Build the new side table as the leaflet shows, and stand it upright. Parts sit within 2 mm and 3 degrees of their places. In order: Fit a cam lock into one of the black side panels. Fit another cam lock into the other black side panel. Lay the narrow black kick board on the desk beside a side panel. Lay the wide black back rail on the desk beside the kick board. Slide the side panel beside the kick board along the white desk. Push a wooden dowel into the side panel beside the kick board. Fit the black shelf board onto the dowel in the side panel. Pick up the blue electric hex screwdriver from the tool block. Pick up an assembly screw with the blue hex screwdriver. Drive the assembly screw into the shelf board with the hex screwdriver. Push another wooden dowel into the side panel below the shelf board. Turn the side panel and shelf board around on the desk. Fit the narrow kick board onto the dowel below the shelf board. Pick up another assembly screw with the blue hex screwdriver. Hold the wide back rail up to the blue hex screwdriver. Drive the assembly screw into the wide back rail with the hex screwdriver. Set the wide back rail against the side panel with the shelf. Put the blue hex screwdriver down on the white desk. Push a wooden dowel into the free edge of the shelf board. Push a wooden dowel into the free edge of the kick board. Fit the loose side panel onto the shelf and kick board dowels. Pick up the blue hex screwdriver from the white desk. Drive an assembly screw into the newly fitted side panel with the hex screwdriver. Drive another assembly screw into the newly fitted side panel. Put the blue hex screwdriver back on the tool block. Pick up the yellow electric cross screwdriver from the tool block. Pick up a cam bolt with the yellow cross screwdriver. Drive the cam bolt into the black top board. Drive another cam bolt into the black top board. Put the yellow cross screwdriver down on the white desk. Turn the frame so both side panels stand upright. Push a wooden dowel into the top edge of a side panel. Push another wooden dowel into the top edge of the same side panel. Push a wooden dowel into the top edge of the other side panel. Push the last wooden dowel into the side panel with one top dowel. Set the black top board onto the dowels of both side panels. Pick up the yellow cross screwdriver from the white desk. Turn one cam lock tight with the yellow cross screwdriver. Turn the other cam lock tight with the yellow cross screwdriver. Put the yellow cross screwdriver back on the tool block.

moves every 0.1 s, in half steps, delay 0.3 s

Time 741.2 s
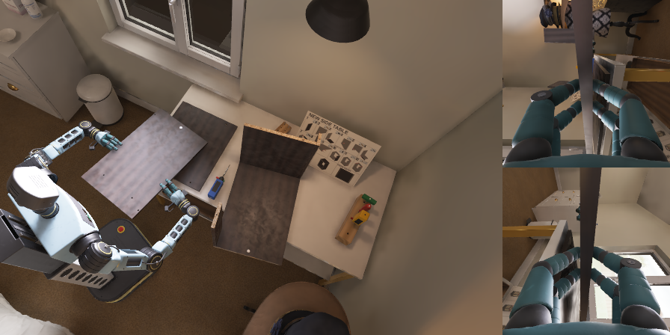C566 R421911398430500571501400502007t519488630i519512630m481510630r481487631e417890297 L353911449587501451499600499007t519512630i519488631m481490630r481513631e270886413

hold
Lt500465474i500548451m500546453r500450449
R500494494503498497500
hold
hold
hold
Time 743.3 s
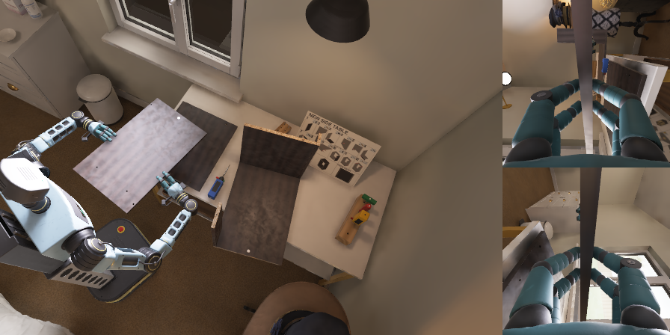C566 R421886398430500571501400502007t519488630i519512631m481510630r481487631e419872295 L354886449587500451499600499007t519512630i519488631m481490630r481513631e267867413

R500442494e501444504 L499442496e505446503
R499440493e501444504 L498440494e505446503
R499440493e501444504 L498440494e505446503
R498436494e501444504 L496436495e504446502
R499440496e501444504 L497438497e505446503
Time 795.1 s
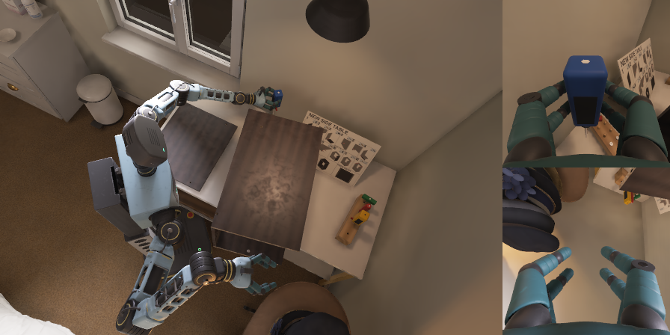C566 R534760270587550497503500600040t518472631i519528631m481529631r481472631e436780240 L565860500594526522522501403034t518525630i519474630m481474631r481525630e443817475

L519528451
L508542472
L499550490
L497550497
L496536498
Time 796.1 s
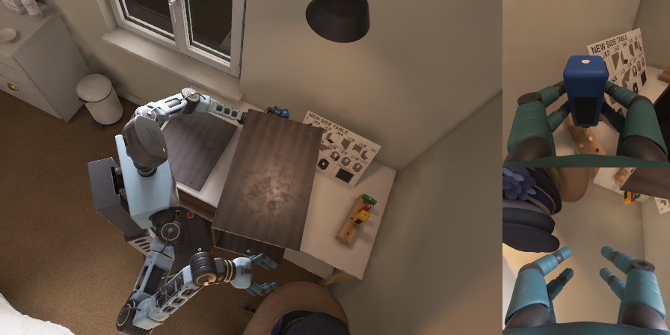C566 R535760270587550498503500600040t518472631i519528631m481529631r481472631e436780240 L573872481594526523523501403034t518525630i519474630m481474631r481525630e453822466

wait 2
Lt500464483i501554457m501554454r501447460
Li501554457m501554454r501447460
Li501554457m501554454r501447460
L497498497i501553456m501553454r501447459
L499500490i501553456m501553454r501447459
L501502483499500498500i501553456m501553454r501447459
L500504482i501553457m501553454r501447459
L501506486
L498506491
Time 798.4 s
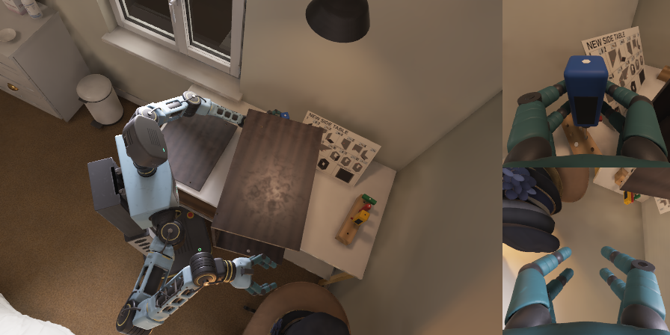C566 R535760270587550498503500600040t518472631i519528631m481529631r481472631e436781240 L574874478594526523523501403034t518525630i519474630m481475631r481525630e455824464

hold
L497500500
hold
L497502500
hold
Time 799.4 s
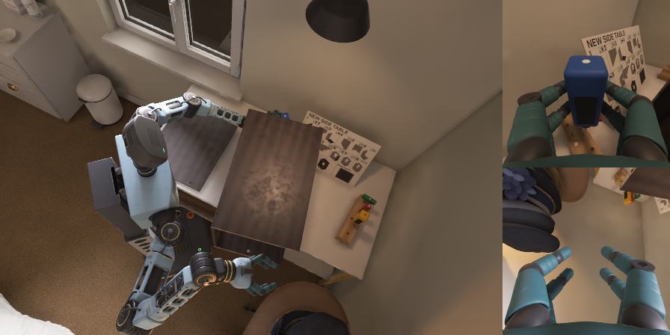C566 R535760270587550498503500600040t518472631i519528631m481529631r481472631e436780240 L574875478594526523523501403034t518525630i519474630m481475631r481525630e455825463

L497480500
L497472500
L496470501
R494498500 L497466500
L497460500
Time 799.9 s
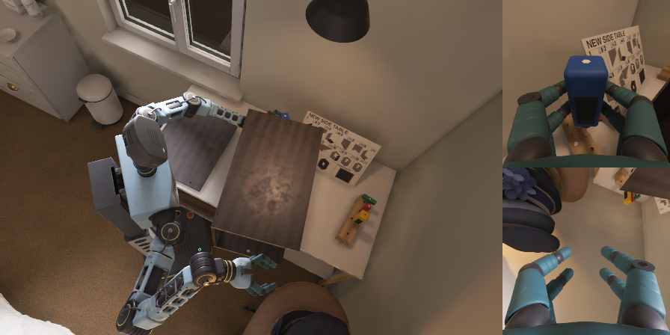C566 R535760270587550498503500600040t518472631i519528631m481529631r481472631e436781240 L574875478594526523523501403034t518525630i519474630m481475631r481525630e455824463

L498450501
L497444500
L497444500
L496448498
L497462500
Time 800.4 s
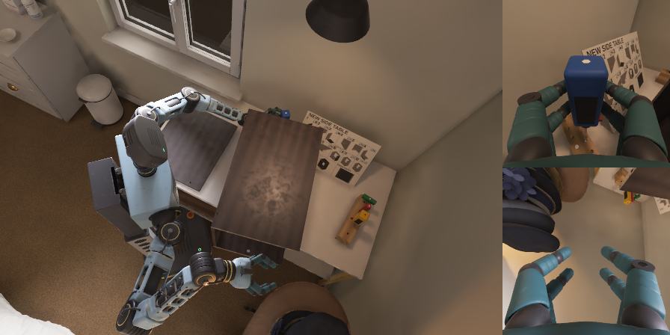C566 R534760270587550498503500600040t518472631i519528631m481529631r481472631e436781240 L574868478594526523523501403034t518525630i519474630m481475631r481525630e453820467

hold
hold
L497496500500500500500
L497496500
hold
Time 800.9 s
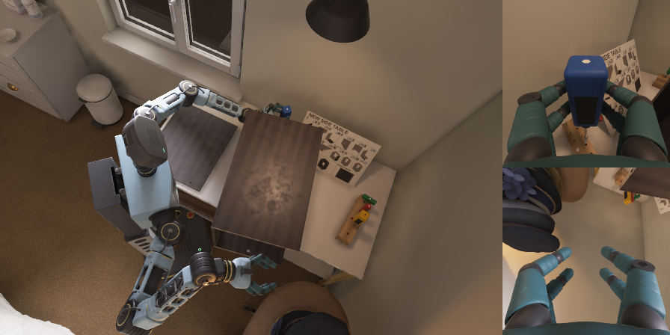C566 R534760270587550498503500600040t518472631i519528631m481529631r481472631e436781240 L574859478594526523524501403034t518525630i519474630m481475630r481525630e452815471

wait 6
L482478507500506500500
L463458515500512500500
L439432527500520500500
L423414536500528500500e410440560
L413400542499534498500e401432557
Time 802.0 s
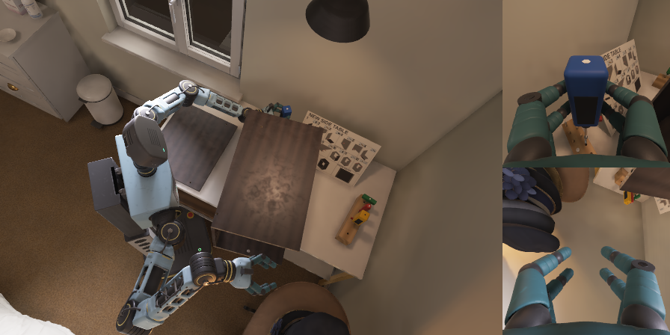C566 R535760270587550498503500600040t518472631i519528631m481529631r481472631e436781240 L574859478594526522523501403034t518525630i519474630m481475630r481525630e452814472

L408394543499538498500e395440546
L408392540500538500500
L410390542501538502500
L410388539501540502500
L412382538500544500500
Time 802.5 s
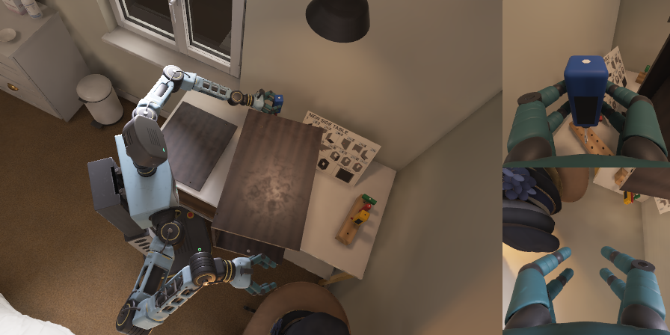C566 R534760270587550498503500600040t518472631i519528631m481529631r481472631e436781240 L560842484597526504504500400034t518525630i519474630m481475630r481525630e434802483

L412378532500546497500
L415374527500548497500
L419374521500548497500
L422374516500550500500
L428376508500550500500
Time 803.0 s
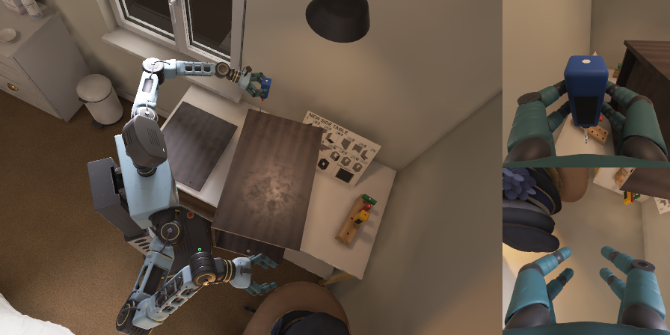C566 R534760270587550498503500600040t518472631i519528631m481529631r481472631e436780240 L542820491594527477477500403034t518525630i519474630m481475630r481525630e416798486

L433378498500552500500
L440382485499552498500
L446384473499552498500e561476498
L451390455499552498500e566472494
Re498498501 L459392438500552500500e565466493
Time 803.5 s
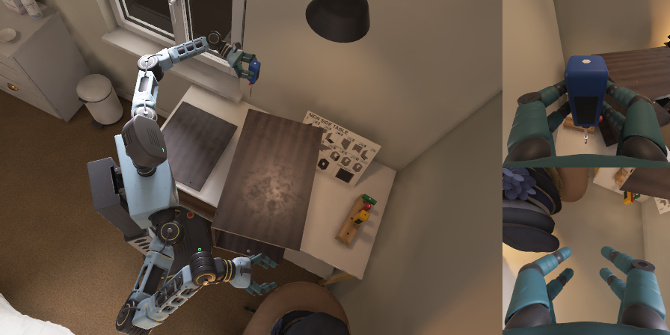C566 R534760270587550498503500600040t518472631i519528631m481529631r481472631e436780240 L526796494581527447445500416034t518525630i519475630m481475630r481525630e416793486

L465400415500550500500
L471408397500548500500
L476420382500544500500
L480432370500540500500
L484446362500536500500
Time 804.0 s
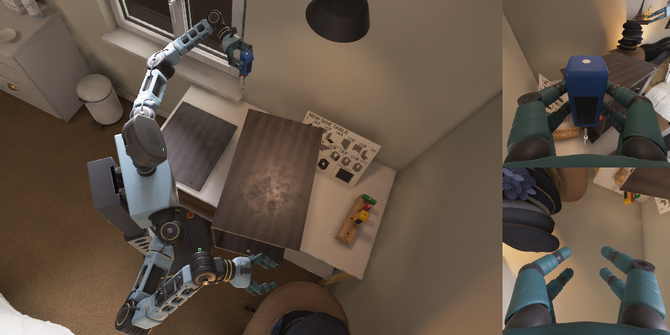C566 R534760270587550497503500600040t518472631i519528631m481529631r481472631e435780240 L517774485557526422420500441034t518525630i519475630m481475630r481525630e428788485

L484454359499532498500e515496496
L484464357499526498500e512496498
L484470357499524498500e517504496
L484476354500520500500e526514494
L484480354500518500500e532518491
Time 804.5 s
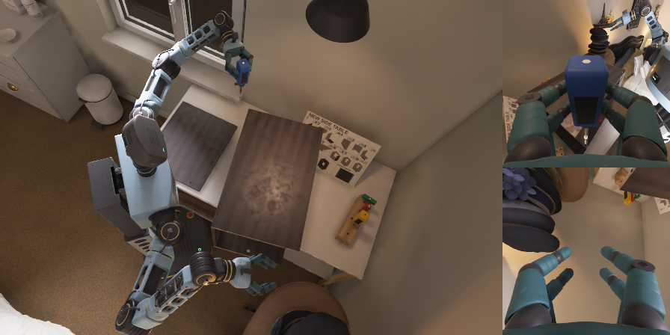C566 R534760270587550497503500600040t518472631i519528631m481529631r481472631e435780240 L513761459534527410407500464034t518525630i519475630m481475630r481525630e433786484

L484484354498516501500
L482486354497514500500
L480488355497512500500
L477492355499512498500
L477494355499510498500
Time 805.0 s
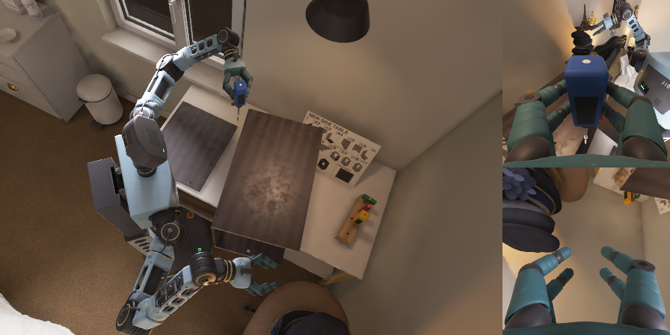C566 R534760270587550497503500600040t518472631i519528631m481529631r481472631e436780240 L511756432522527406403501477034t518525630i519475630m481475630r481525630e438788483

L477496355500510500500e543488480
L476496356498508501500
L476498356498508501500
L473498356
L471500357499506498500
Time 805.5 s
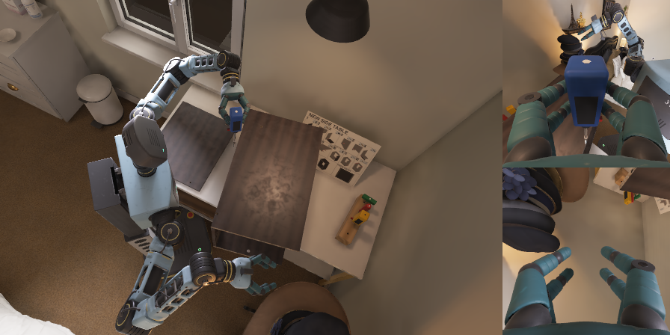C566 R534760270587550497503500600040t518472631i519528631m481529631r481472631e436780240 L507755403514527405401501485034t518525630i519475630m481475630r481525630e446787480

L469500357
L469502357499504498500e555462451
L467504358e553454445
L467504361499504498500e551450439
L469504372
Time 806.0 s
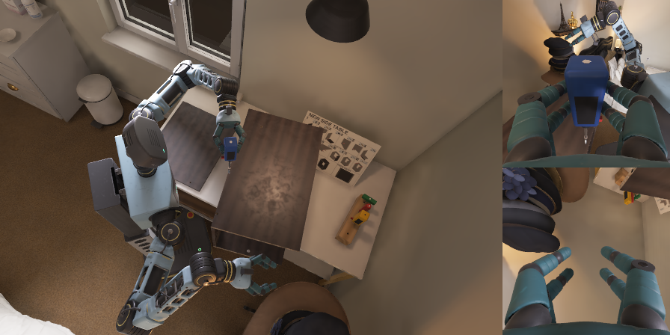C566 R534760269587550497503500600040t518472631i519528631m481529631r481472631e436780240 L503755370509527404400500491034t518525630i519475630m481475630r481525630e458783472

L472506388
L477518420498500501500
L483532449
L489544478
L494546492
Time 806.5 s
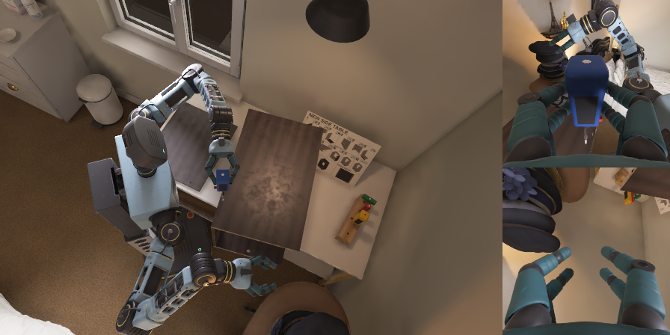C566 R534760269587550497503500600040t518472631i519528631m481529631r481472631e436780240 L497756342507527404400501493034t518525630i519475630m481475630r481525630e468773460

L496536501
hold
hold
hold
hold
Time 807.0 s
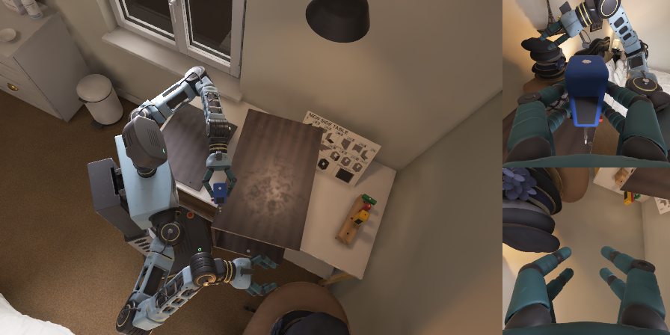C566 R534760269587550498503500600040t518472631i519528631m481529631r481472631e436780240 L495764335507526404400500493034t518525630i519475630m481475630r481525630e470774458

hold
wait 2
L497498505
Li501553457m501553454r501447458
hold
hold
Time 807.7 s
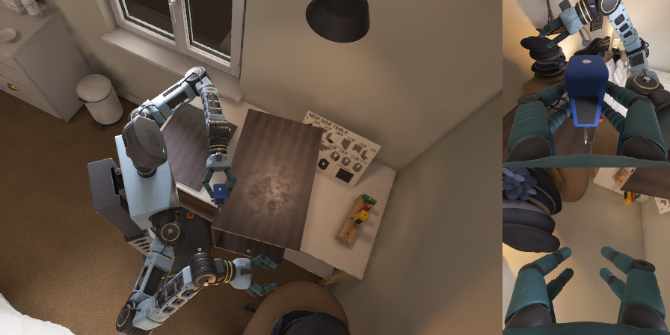C566 R534760269587550498503500600040t518472631i519528631m481529631r481472631e436780240 L495765335507526404400500493034t518525630i519475630m481475630r481525630e470774458

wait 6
L493500501
L489502499
L486504499
L483504499
L483504499
L485504497498500501500
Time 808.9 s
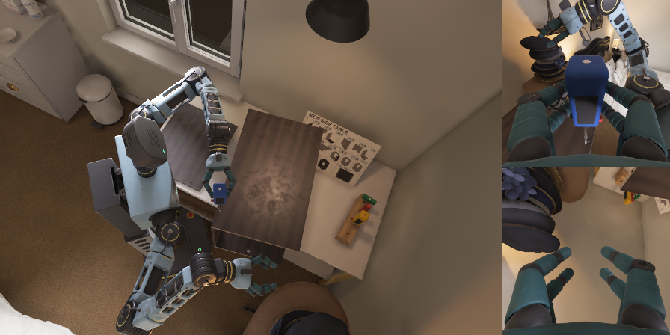C566 R534760269587550498503500600040t518472631i519528631m481529631r481472631e436780240 L495765335507526404400500493034t518525630i519475630m481475630r481525630e470774458

L489506499
L493506501
L496506501
L496506501
L496506501
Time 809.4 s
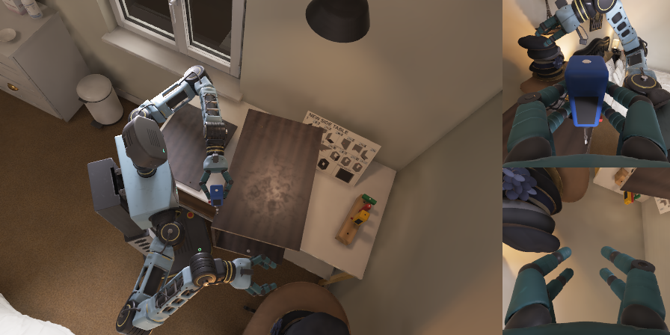C566 R534760269587550498503500600040t518472631i519528631m481529631r481472631e436780240 L493766335507526404400500493034t518525630i519475630m481475630r481525630e469774459

hold
L497504503
L497504503
L497508503
L496508501
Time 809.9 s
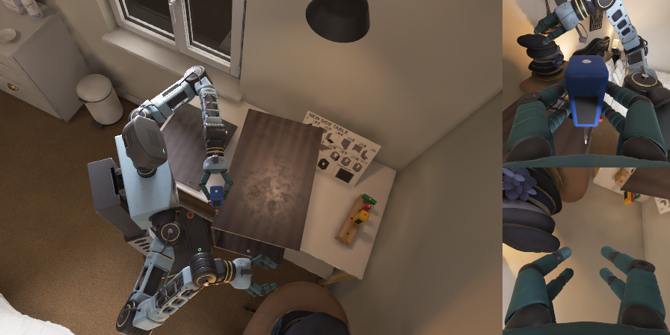C566 R534760269587550498503500600040t518472631i519528631m481529631r481472631e436780240 L493768334507526404400499493034t518525630i519475630m481475630r481525630e469774459

L494510502e498498501
L494510502e498498501
L495510504i501553458m501553455r501447458e498500501
L497510503e500502500
L497510503
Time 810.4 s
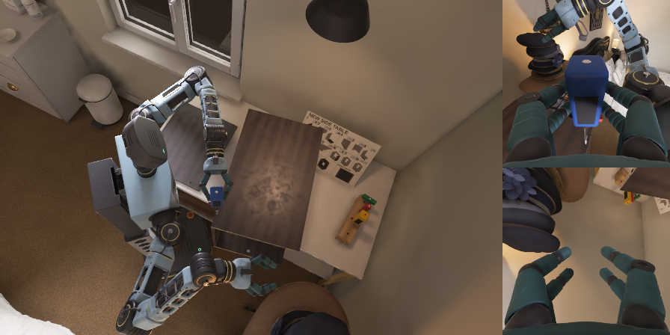C566 R534760269587550498503500600040t518472631i519528631m481529631r481472631e436780240 L493770334507526404400499493034t518525630i519475630m481475630r481525630e469775459

L497508503
hold
hold
hold
L496502501
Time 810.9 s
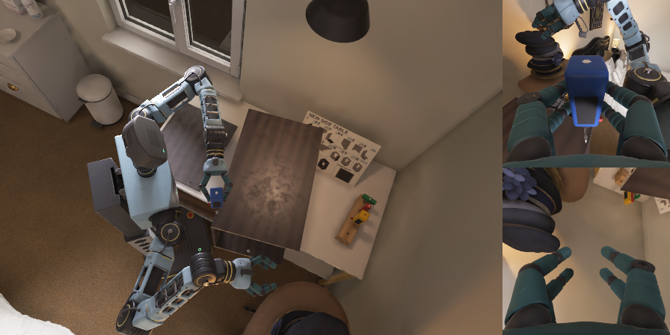C566 R534760269587550498503500600040t518472631i519528631m481529631r481472631e436780240 L493772335507526404400499493034t518525630i519475630m481475630r481525630e469775460

hold
L497504500
hold
L497506503
hold
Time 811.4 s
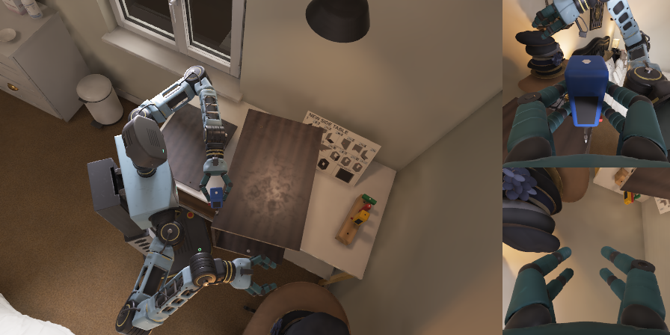C566 R534760269587550498503500600040t518472631i519528631m481529631r481472631e436780240 L492773335507525404400500493034t518525630i519475630m481475630r481525630e469776460

L497504503
hold
hold
hold
L496506501
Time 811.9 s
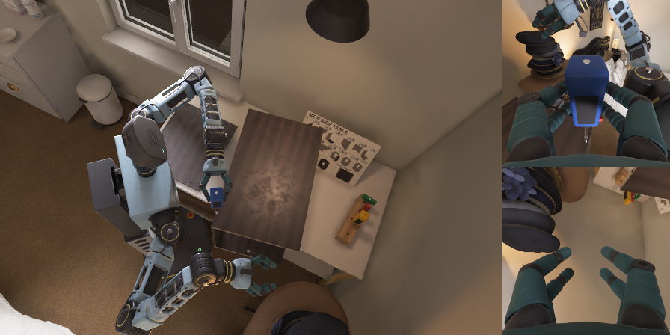C566 R534760269587550498503500600040t518472631i519528631m481529631r481472631e436780240 L493773335507525403400499493034t518525630i519475630m481475630r481525630e469776460

hold
hold
hold
L498504501
L498504501
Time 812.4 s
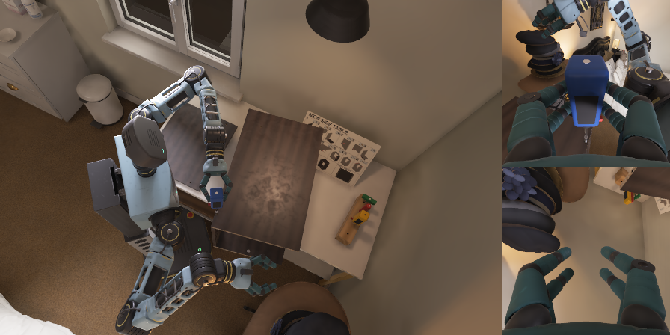C566 R534760269587550498503500600040t518472631i519528631m481529631r481472631e436780240 L492773335507525403400499492034t518525630i519475630m481475630r481525630e469776460

hold
hold
L497506503
hold
hold
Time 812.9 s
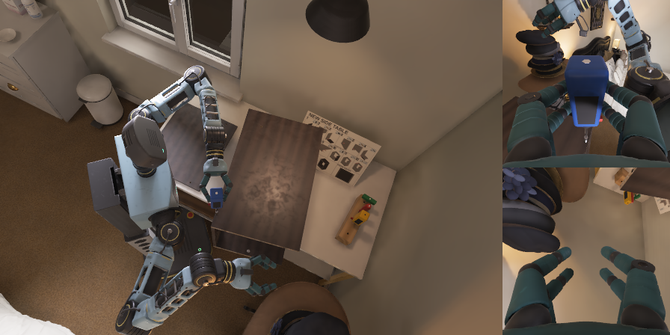C566 R534760269587550498503500600040t518472631i519528631m481529631r481472631e436780240 L493773335507525404400499492034t518525630i519475630m481475630r481525630e469776460

hold
hold
L497504500
hold
L497506500
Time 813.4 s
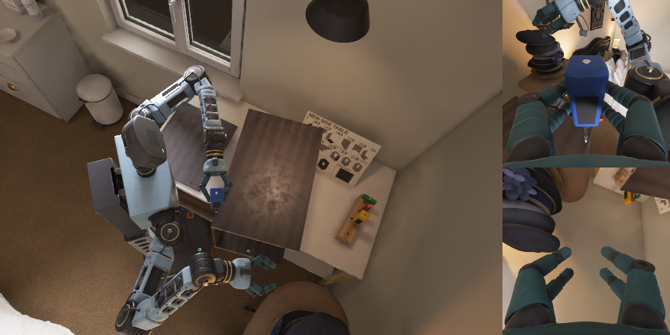C566 R534760269587550498503500600040t518472631i519528631m481529631r481472631e436780240 L492774335507525403400499492034t518525630i519475630m481475630r481525631e469776460

hold
Lt500463482i501553458m501553455r501446457
hold
hold
hold
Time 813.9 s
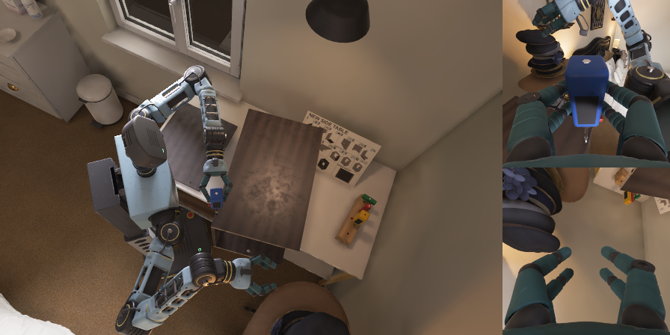C566 R534760269587550498503500600040t518472631i519528631m481529631r481472631e436780240 L493774335507525404400499492034t518525630i519475630m481475630r481526631e469776460

hold
L497504503
hold
L497504503
hold
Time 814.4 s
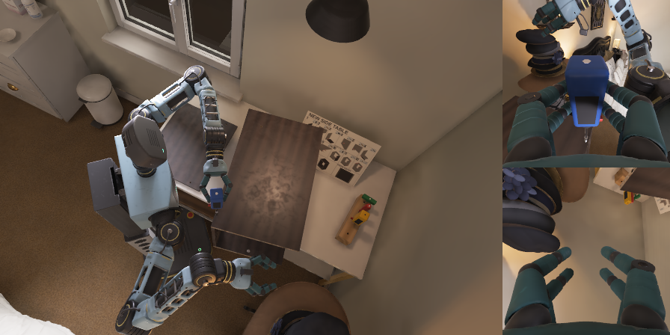C566 R534760269587550498503500600040t518472631i519528631m481529631r481472631e436780240 L493774334508525404400499492034t518525630i519475630m481475630r481526631e469776460

L497506500
hold
L496504501
hold
L497504503
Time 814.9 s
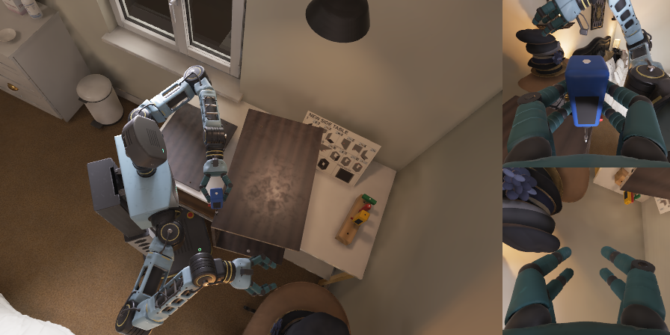C566 R534760269587550498503500600040t518472631i519528631m481529631r481472631e436780240 L493774335508525404400499492034t518525630i519475630m481475630r481526631e469776460

hold
hold
L497504500
L497506500
hold
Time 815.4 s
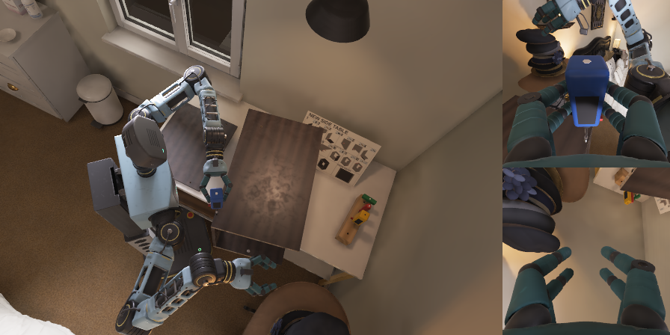C566 R534760269587550498503500600040t518472631i519528631m481529631r481472631e436780240 L493775335508525404400499492034t518525630i519475630m481475630r481526631e469776460

Li501552459m501552456r501446457
Li501552459m501552456r501446457
Li501552459m501552456r501446457
Li501552459m501552456r501446457
Li501552459m501552456r501446457
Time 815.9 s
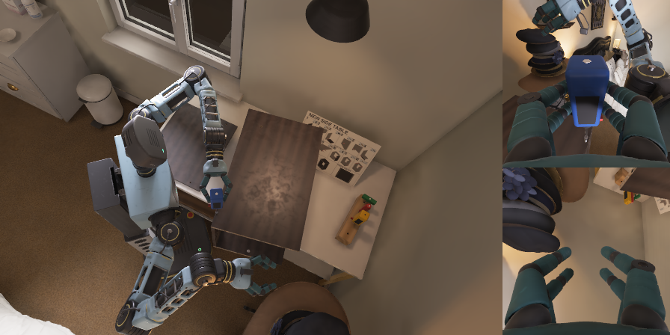C566 R534760269587550498503500600040t518472631i519528631m481529631r481472631e436780240 L493775335508525404400499492034t518525630i519475630m481475630r481526631e469776460

Li501552459m501552456r501446457
L496506501i501552459m501552456r501446457
Lt500462482i501552459m501552456r501446456
hold
hold
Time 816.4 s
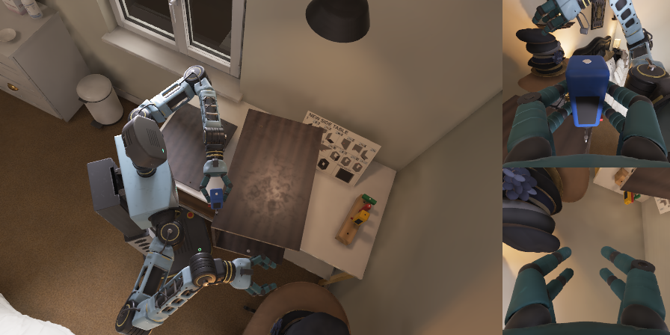C566 R534760269587550498503500600040t518472631i519528631m481529631r481472631e436780240 L493775335508525404400499492034t518526630i519475630m481476630r481526631e469776460

hold
Li501552459m501552456r501446456
L497504503502504499500i501552459m501552456r501446456
L497506503t500462481i501552459m501552456r501446456
Li501552459m501552456r501446456
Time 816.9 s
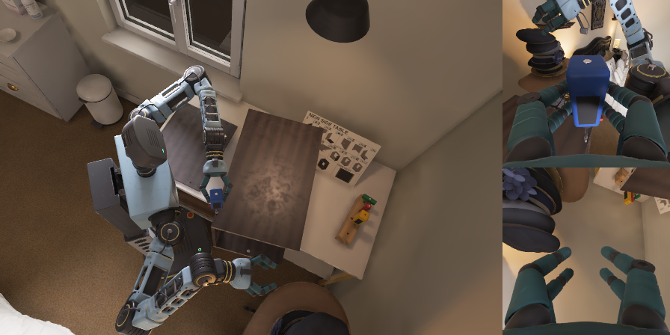C566 R534760269587550498503500600040t518472631i519528631m481529631r481472631e436780240 L493775335508525404400499492034t518526631i519475630m481476630r481526631e469776460

Li501552459m501552456r501446456
Li501552460m501552457r501446456
Li501552460m501552457r501446456
Li501552460m501552457r501446456
Li501552460m501552457r501446456
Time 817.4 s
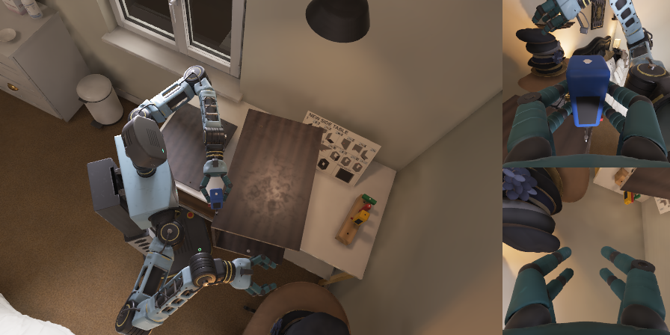C566 R534760269587550498503500600040t518472631i519528631m481529631r481472631e436780240 L493775335508525404400499492034t519526631i519475630m481476630r481526631e469776460

Li501552460m501552457r501446456
Li501552460m501552457r501446456
L496504501i501552460m501552457r501446456
Li501552460m501552457r501446456
L496506501i501552460m501552457r501446456
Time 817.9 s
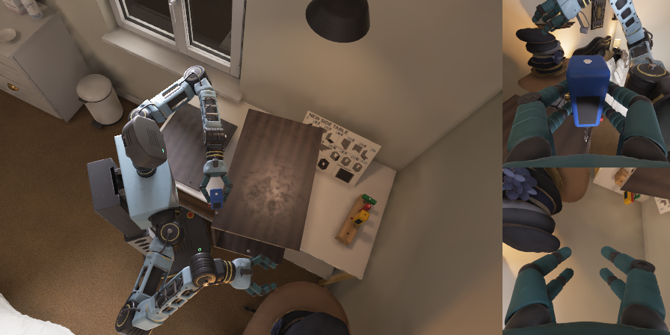C566 R534760269587550498503500600040t518472631i519528631m481529631r481472631e436780240 L493776335508525404400499492034t519526631i519475630m481476630r481526631e469776460

Li501552460m501552457r501446456
Li501552460m501552457r501446456
Li501552460m501552457r501446456
Li501552460m501552457r501446456
Li501552460m501552457r501446456
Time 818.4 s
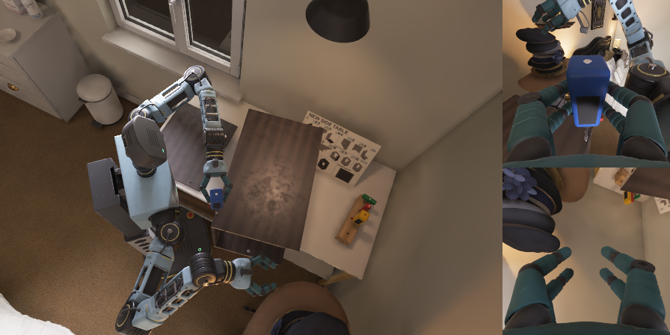C566 R534760269587550498503500600040t518472631i519528631m481529631r481472631e436780240 L493776335508525404400499492034t519526631i519475630m481476630r481526631e469776460

L496506501i501552460m501552457r501446456
Li501552460m501552457r501446456
L496506501i501552460m501552457r501446455
Li501552460m501552457r501446455
Li502552460m501552457r501446455
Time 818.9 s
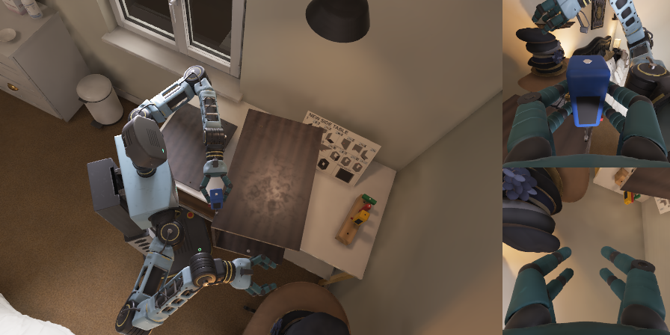C566 R534760269587550498503500600040t518472631i519528631m481529631r481472631e436780240 L493776335508525404400499492034t519526631i519475630m481476630r481526631e469776460

Li502552460m501552457r501446455
L497506500i502552460m501552457r501446455
Li502552460m501552457r501446455
Li502552460m501551457r501446455
L496506501i502552461m501551458r501446456
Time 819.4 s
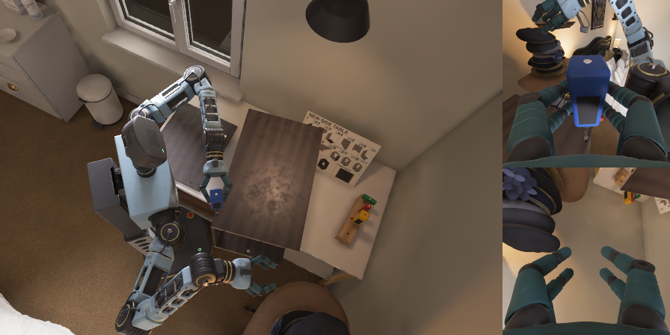C566 R534760269587550498503500600040t518472631i519528631m481529631r481472631e436780240 L493776335508525404400499492034t519526631i519475630m481476630r481526631e468776460

Li502552461m501551458r501446456
Li502552460m501551458r501446455
Li502552460m502551458r501446455
L496506501i502552460m502551458r501446455
Li502552461m502551458r501446455
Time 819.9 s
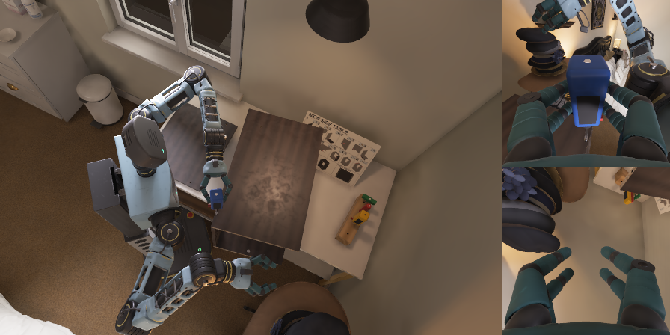C566 R534760269587550498503500600040t518472631i519528631m481529631r481472631e436780240 L493776335508525404400499491034t519526631i519475630m481476630r481526631e469776460

Li502552461m502551458r501445455
L496506501i502552461m502551458r501445455
Li502552461m502551458r502446455
Li502552461m502551458r502445455
Li502552461m502551458r502445455
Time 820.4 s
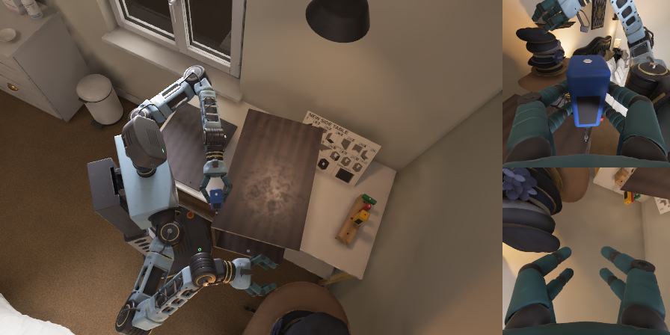C566 R534760269587550498503500600040t518472631i519528631m481529631r481472631e436780240 L493777335508525404400499491034t519526631i519475630m481476630r481527631e468776460

L496506501i502552461m502551458r502445455
Li502552461m502551459r502445455
Li502552461m502551459r502445455
Li502552461m502551459r502445455
Li502552461m502551459r502445455
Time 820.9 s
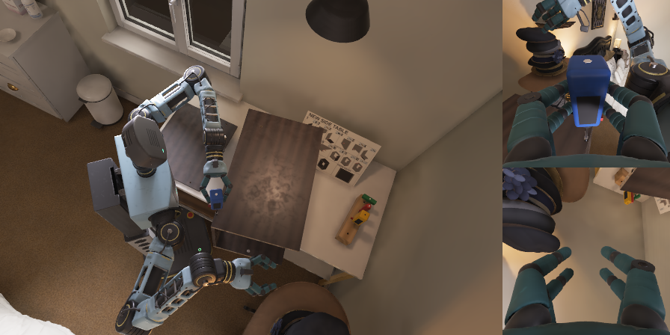C566 R534760269587550498503500600040t518472631i519528631m481529631r481472631e436780240 L493777335508525404400499491034t519526631i519475630m481476630r481527631e468776461

L496506501i502552461m502551459r502445455
Li502552461m502551459r502445455
Li502552461m502551459r502445455
Li502552461m502551459r502445455
Li502552461m502551459r502445455
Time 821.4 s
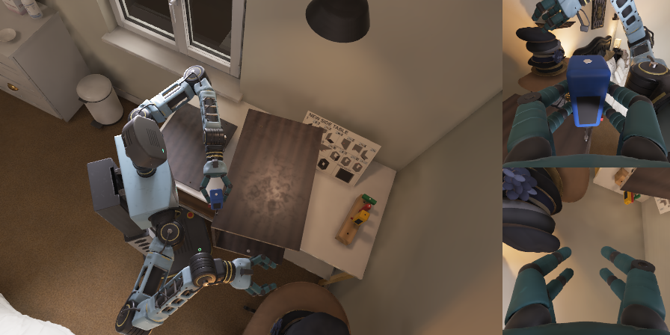C566 R534760269587550498503500600040t518472631i519528631m481529631r481472631e436780240 L493777335508525404400499491034t519526631i519475630m481476630r481527631e468777461

L497506500i502552461m502551459r502445455
Li502552461m502551459r502445455
Li502552461m502551459r502445455
Lt499461480i502552461m502551459r502445454
Li502552461m502551459r502445454
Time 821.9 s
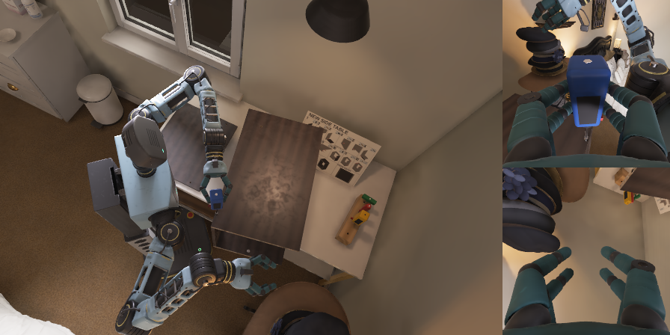C566 R534760269587550498503500600040t518472631i519528631m481529631r481472631e436780240 L493777335508525404400499491034t519526631i519475630m481476630r481527631e468776461

Li502552461m502551459r502445454
L496506501i502552461m502551459r502445454
Li502552461m502551459r502446454
Li502552461m502551459r502446454
Li502552461m502551459r502446454
